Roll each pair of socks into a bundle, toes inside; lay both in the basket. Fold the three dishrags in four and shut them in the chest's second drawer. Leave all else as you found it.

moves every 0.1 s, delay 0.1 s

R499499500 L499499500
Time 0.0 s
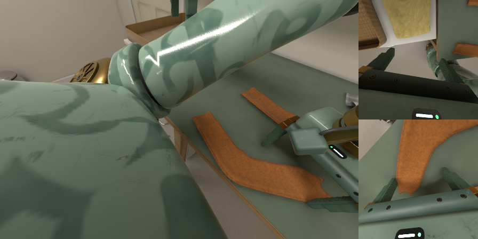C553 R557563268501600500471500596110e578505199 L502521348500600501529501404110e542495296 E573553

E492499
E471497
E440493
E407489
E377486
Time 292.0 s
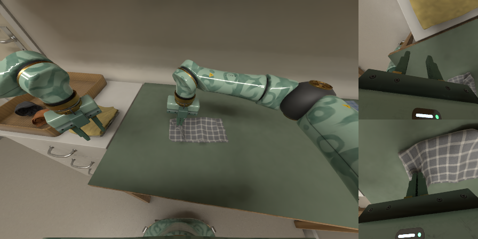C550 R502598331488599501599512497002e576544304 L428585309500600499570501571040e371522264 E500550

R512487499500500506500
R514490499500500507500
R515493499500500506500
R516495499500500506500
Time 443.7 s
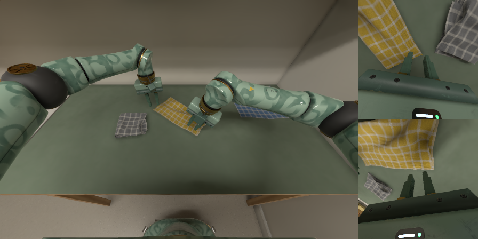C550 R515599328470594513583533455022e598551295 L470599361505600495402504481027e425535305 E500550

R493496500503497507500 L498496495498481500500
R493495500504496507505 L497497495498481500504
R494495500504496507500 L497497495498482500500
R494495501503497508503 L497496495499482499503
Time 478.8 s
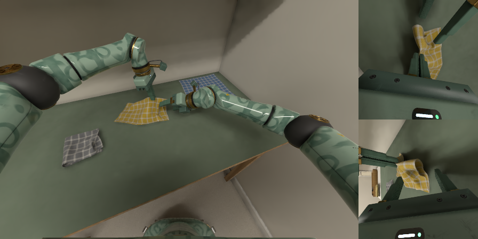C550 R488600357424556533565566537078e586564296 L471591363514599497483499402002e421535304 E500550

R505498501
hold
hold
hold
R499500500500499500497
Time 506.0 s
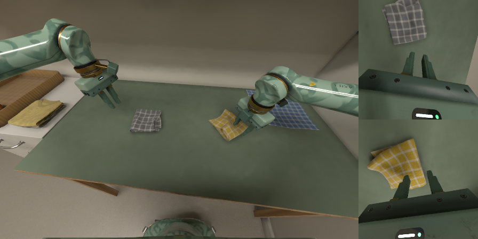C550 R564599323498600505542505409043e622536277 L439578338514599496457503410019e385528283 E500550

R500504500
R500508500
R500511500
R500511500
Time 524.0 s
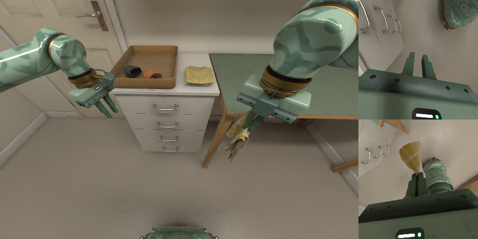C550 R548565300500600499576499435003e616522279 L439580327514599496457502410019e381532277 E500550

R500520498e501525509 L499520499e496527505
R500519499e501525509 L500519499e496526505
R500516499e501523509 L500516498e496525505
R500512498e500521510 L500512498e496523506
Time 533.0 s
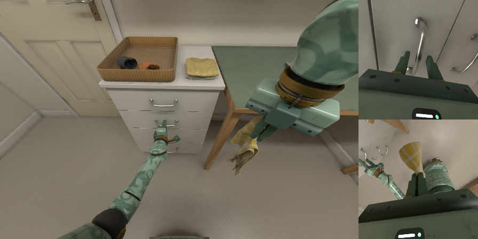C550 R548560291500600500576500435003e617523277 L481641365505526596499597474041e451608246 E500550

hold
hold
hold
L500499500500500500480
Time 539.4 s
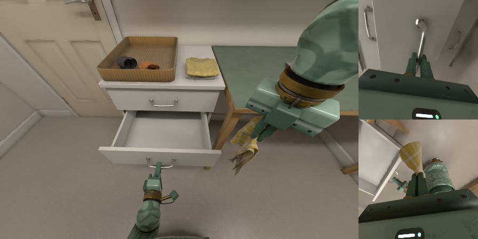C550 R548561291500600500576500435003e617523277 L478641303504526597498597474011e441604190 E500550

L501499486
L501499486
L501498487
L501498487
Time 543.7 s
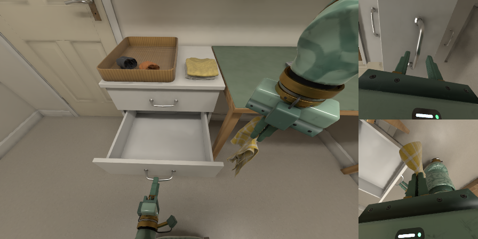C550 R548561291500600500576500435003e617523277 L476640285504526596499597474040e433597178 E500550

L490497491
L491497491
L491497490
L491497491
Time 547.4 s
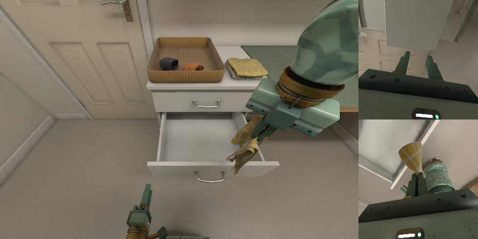C550 R548560291500600500576500435003e617523277 L470638278504526596499597474040e426592174 E500550

hold
hold
hold
hold
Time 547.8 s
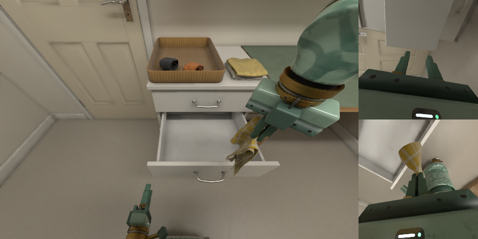C550 R548560291500600500576500435003e617523277 L470638278504526596499597474040e426592174 E500550

hold
hold
hold
hold
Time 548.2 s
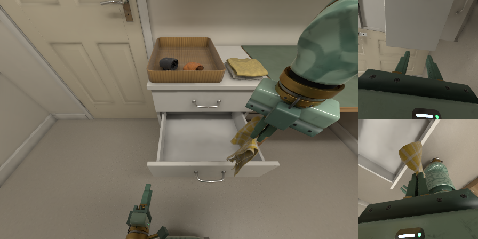C550 R548560291500600500576500435003e617523277 L470638278504526596499597474040e426592174 E500550

hold
hold
R498501503500493500500
R497502506500485500500
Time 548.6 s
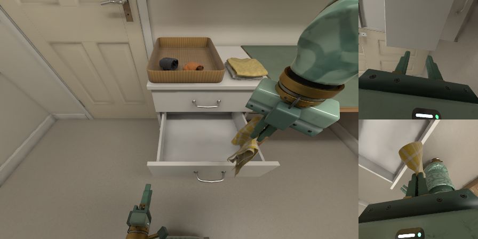C550 R548560291500600500576500435003e617523277 L470638278504526596499597474040e426592174 E500550

R496502508500482500500
R496502508500482500500
R496502508500482500500
R497502508501482500500
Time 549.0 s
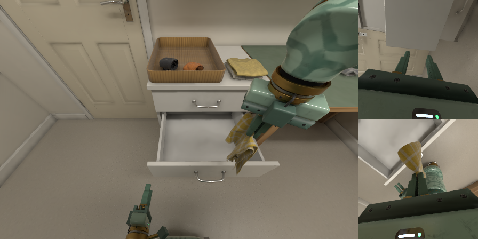C550 R547562294500600500589500454003e615523279 L470638278504526596499597474040e426592174 E500550

R497502508501482500500
R496502508500483500500
R496502508500483501500
R496502508500482500500
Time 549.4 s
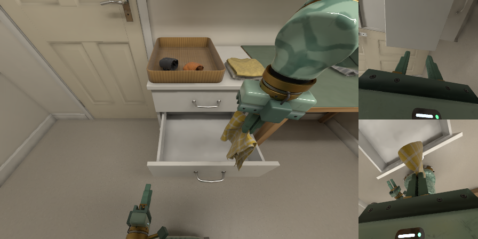C550 R545563298500600500598500479003e614522280 L470638278504526596499597474040e426592174 E500550

R497502508500482500500
R496503508500482500500
R496503508500482500500
R496502508501482500500
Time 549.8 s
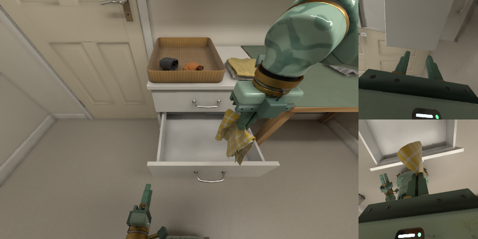C550 R544564301500600500600500505003e612521281 L470638278504526596499597474040e426592174 E500550

R496502508501483501500
R496502508500483501500
R496502508500482500500
R496502508500482500500
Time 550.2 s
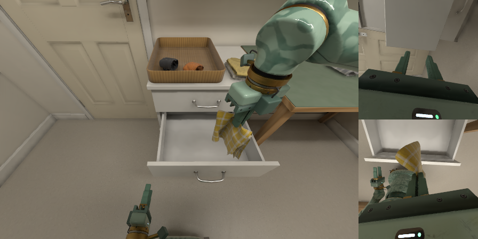C550 R542565305500600500595500530003e610520283 L470638278504526596499597474040e426592174 E500550

R497502508500482500500
R497503508500482500500
R496506507501482500500
R497509506501482500500
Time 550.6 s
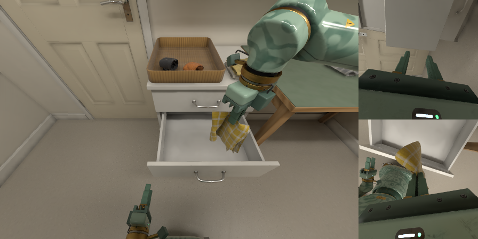C550 R541567308500600500584500554003e608519284 L470638278504526596499597474040e426592174 E500550

R497511505500482500500
R497511505500481500500
R497511505500481501500
R497511506500481501500
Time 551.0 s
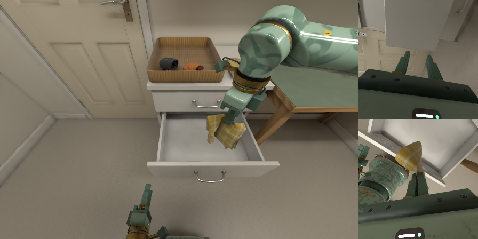C550 R540571311500600500567500575003e607520286 L470638278504526596499597474040e426592174 E500550

R497511506500482500500
R497511506501482500500
R497511505501482500500
R497511505500481500500
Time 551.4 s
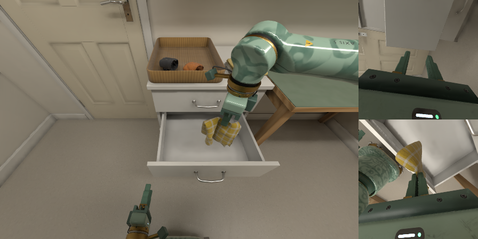C550 R539576314500600500544500590003e606522287 L470639278504526596499597474040e426592174 E500550

R497511506500481500500
R497512506500481500500
R497511505501482501500
R497512505500483500500
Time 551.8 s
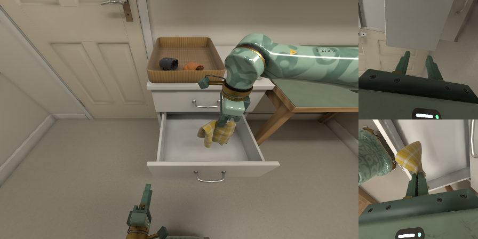C550 R537581316500600500518500598003e604523288 L470638278504526596499597474040e426592174 E500550

R498516503500489500500
R499521500
R501524498
R501524498
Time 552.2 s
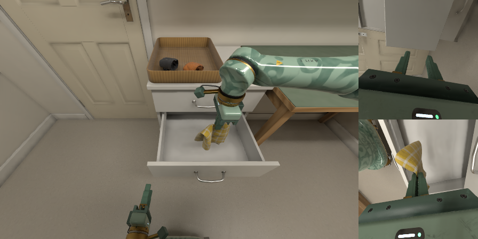C550 R537588317500600500501500600003e602526289 L470639278504526596499597474040e426592174 E500550

R500523498
R499524498
R499524498
R500524498
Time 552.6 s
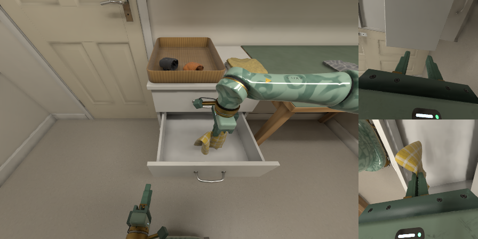C550 R537599317500600500501500600003e602532290 L470638278504526596499597474040e426592174 E500550

R500524498
R500524498
R500524499
R500522499
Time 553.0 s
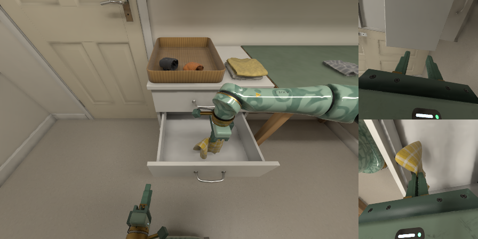C550 R537609316500600500501500600003e602538290 L470638278504526596499597474040e426592174 E500550

R500513499
R500504499
R500500499
hold
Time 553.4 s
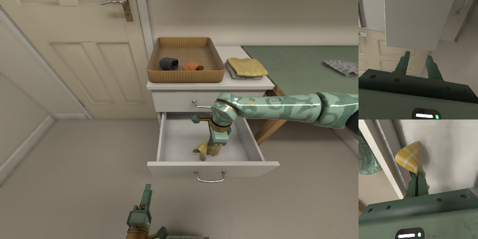C550 R537615316500600500501500600003e601541290 L470638278504526596499597474040e426592174 E500550

hold
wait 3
R500504502
R500509504
R500511505
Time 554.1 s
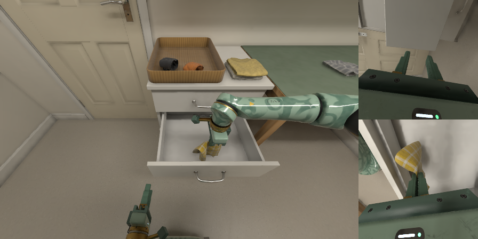C550 R537617316500600500501500600003e601542290 L470638278504526596499597474040e426592174 E500550

R500510506
R500511506500499501500
R499511506
R500510508502500500500
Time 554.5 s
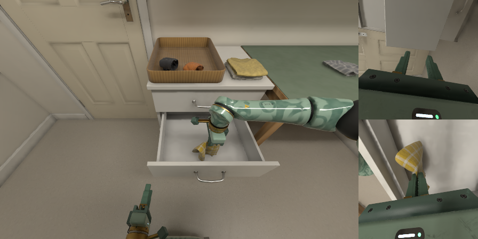C550 R537622319500600500500500600003e600545291 L470638278504526596499597474040e426592174 E500550

R500509510
R500509511503500500500
R499508511
R500508512503500500500
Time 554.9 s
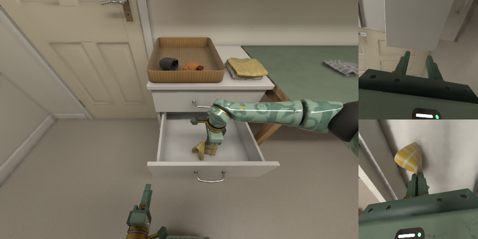C550 R537626323500600502501498600003e598547291 L470639278504526596499597474040e426592174 E500550

R500509512503500500500
R500509511503500500500
R499509511503500500500
R499509512503500500500
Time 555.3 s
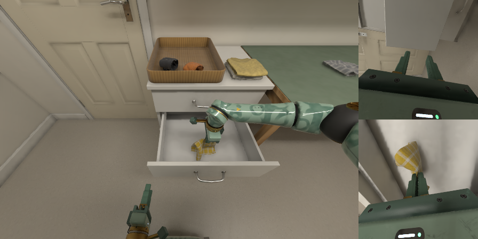C550 R537630328500600506501494600003e596549292 L470638278504526596499597474040e426592174 E500550

R500511512
R500512512503500501500
R500512512
R500511512503500500500
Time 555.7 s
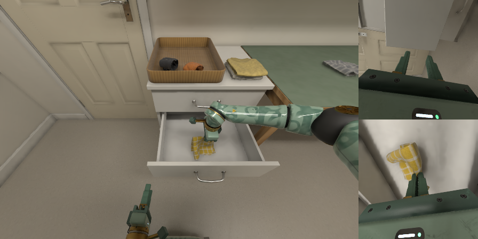C550 R537635333500600509501491600003e594552292 L470639278504526596499597474040e426592174 E500550

R500511511503500500500
R499512511503500500500
R500511511503500500500
R500507507
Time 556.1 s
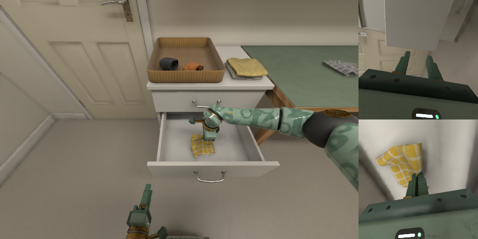C550 R537640338500599513501487599003e591555293 L470638278504526596499597474040e426592174 E500550

hold
hold
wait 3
R500502504501500500500
R500505508502500500500
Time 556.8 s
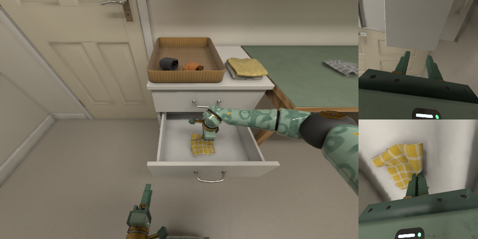C550 R537641339500599514501486599003e590557293 L470638278504526596499597474040e426592174 E500550

R500506509503500500500
R500506509503500500500
R500506510504500500500
R500506510504500500500
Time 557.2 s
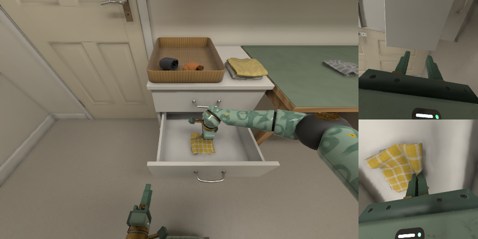C550 R537644343500598517501483598003e588558293 L470638278504526596499597474040e426592174 E500550

R500506509503501500500
R500507509503501500500
R500507510503500500500
R500507510503500500500
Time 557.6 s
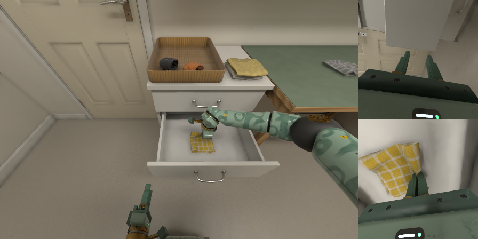C550 R537647347500598522502478598003e586561293 L470638278504526596499597474040e426592174 E500550

R500507510503500500500
R500507509503500500500
R500504505
R500501502
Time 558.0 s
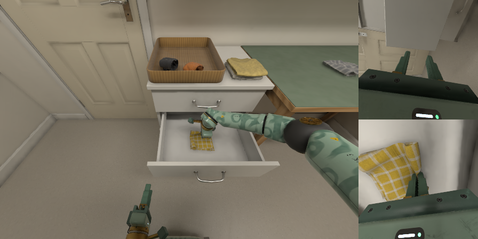C550 R537650351500597525501475597003e583563293 L470638278504526596499597474040e426592174 E500550

hold
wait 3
R500501500
R500503500
R500503500
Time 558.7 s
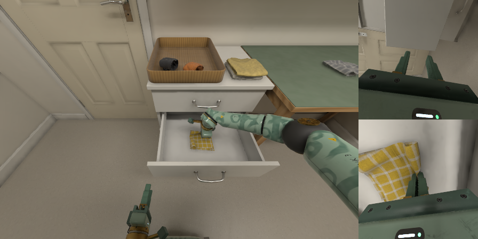C550 R537650352500597526501474597004e582564293 L470639278504526596499597474040e426592174 E500550

R500499500
hold
hold
hold
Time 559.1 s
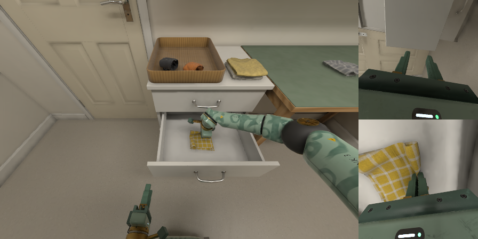C550 R537651352500597526501474597004e582564293 L470638278504526596499597474040e426592174 E500550

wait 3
R500500500500500500505
R500500500501500500500
R500499501502500500506
hold
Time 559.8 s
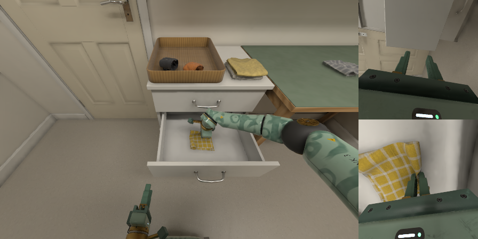C550 R537651352500596527501473596013e582564292 L470638278504526596499597474040e426592174 E500550

R500498502501500500507
R500498502502500500500
R500498502502499500506
R500499501502499500500
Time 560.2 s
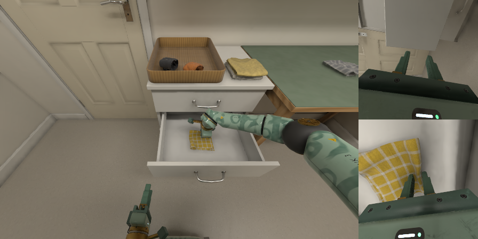C550 R537650353500596529501471596026e583564292 L470638278504526596499597474040e426592174 E500550

R500499501502500500507
R500498501
R500498502501500500507
R500498502502500500500
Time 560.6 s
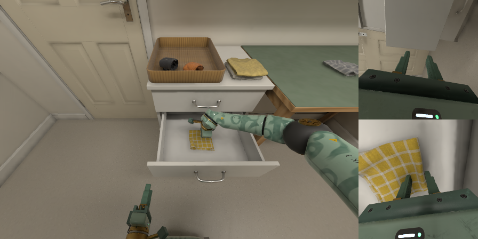C550 R537650353500595531501469595040e583564292 L470638278504526596499597474040e426592174 E500550

hold
R500499500
R500498500
R500493500
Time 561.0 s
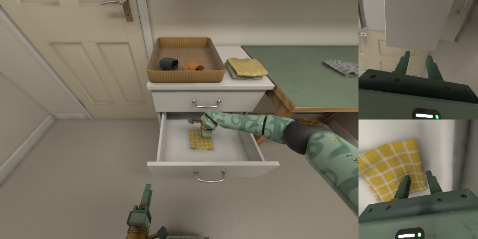C550 R537650354500595532501468595040e583564292 L470638278504526596499597474040e426592174 E500550

R500488499
R500485498
R501486498
R501485499
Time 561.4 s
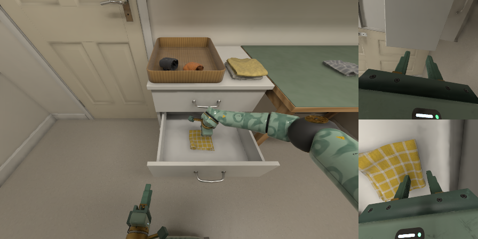C550 R537645353500595532501468595040e585561293 L470638278504526596499597474040e426592174 E500550

R500486499
R500491499
hold
hold
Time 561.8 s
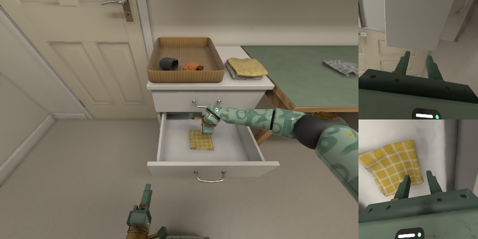C550 R537640353500595532501468595040e587558293 L470638278504526596499597474040e426592174 E500550

hold
R500488488497501500500
R501477476494502500500
R502471470492502500500
R502473470491503501500
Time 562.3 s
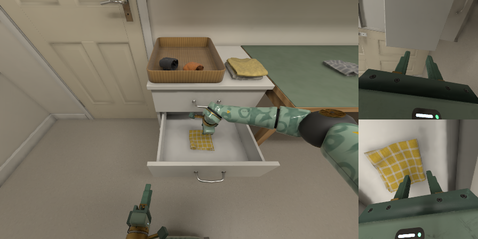C550 R537636349500596529502471596040e590555293 L470638278504526596499597474040e426592174 E500550

R503474473492507501500
R504475477493511501500
R504475478494513502500
R505475478494514502500
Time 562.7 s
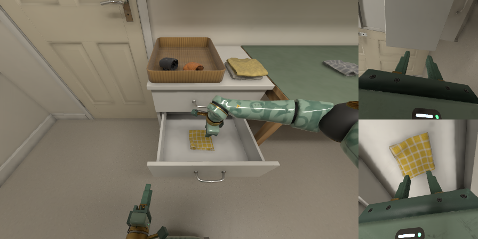C550 R538625338501598519512481598040e596548292 L470638278504526596499597474040e426592174 E500550

R505475478494514502500
R505476478494514501500
R504476478494514501500
R504476479494514502500
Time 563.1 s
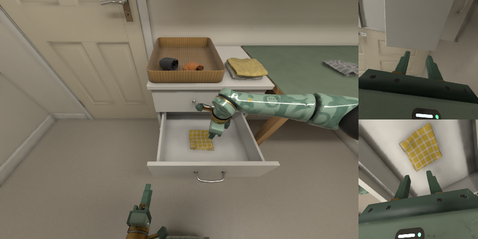C550 R540615329501599511532489594040e601543290 L470638278504526596499597474040e426592174 E500550

R505478482496514501500
R506481486497515501500
R506483487498516500500
R506483488498516500500
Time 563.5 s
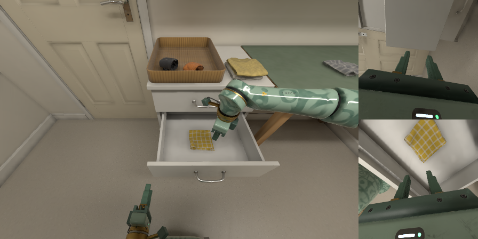C550 R542606322500600505551495586040e606540287 L470638278504526596499597474040e426592174 E500550

R506483488499516500500
R506483487499516500500
R506483487499516500500
R506483488498516501500
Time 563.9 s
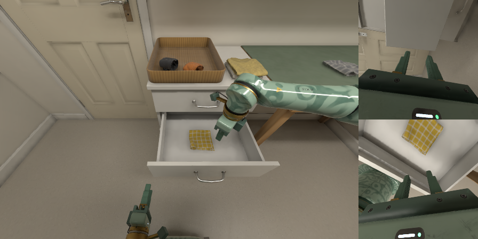C550 R544599317501600504570497572040e609537285 L470638278504526596499597474040e426592174 E500550

R506483488498515501500
R506483487498515500500
R506483487499516500500
R506484489499515500500
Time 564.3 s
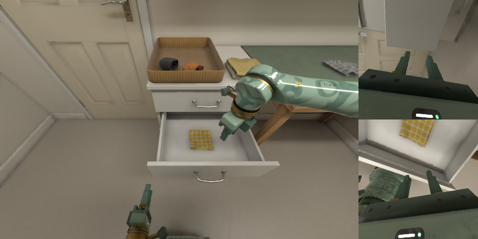C550 R547592311500600501584499554040e613535282 L470638278504526596499597474040e426592174 E500550

R504490493499509500500
R501496497499503500500
hold
hold
